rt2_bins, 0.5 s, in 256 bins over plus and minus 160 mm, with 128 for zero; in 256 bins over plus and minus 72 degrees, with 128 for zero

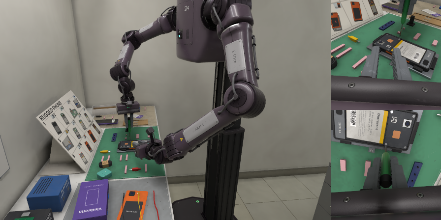R 361 -168 111, 0 0 -100, 100 4 0, 14. L 354 6 90, 31 -93 -21, -95 -31 0, 20. Base. Camera 504 862 562, -30 -89 -34, -95 32 0

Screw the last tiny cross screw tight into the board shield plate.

0 128 129 122 128 128 128 255 128 128 128 128 128 128 209 128 128 128
